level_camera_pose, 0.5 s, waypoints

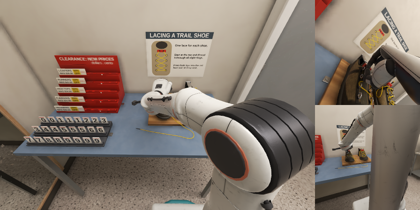R 30 468 690, 24 79 57, 8 -60 80, 0, tips 24 58 155, 27 75 157, 9 64 89, -14 61 79, -31 59 72. Base. Camera 587, 0 63 78, 100 0 0
R507617423524579557508440580000t500500500i500500500m500500500r500500500l500500500 B500500500

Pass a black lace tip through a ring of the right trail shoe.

R506617423524580556509441580000t503520489i504481488l501499501
